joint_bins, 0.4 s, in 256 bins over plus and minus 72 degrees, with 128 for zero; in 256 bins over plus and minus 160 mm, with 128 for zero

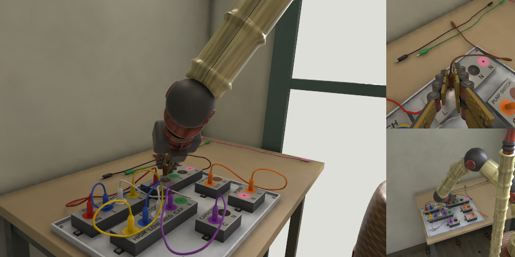R joints -45 23 29 95 -74 51 -44, 597 282 73, 64 -41 -65, -53 -85 1, 10. Torso joints 140. Camera 106 737 316, 65 -73 -22, -74 -67 6

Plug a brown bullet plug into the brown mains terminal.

135 127 119 130 155 115 98 0 128
